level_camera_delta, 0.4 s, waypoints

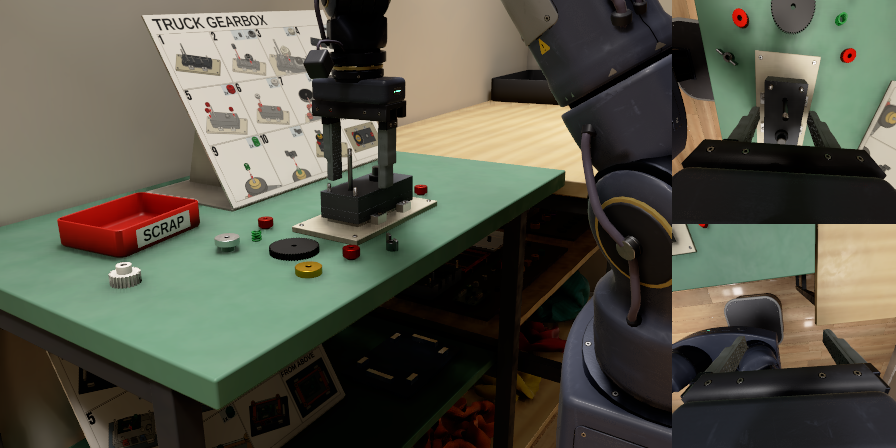R 383 46 946, 0 100 0, 62 0 78, 110. L 24 199 820, 0 100 0, -80 0 60, 68. Camera 263, -1 31 95, 100 3 0

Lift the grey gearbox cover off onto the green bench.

R500500500500500500500 L500517500500500500500
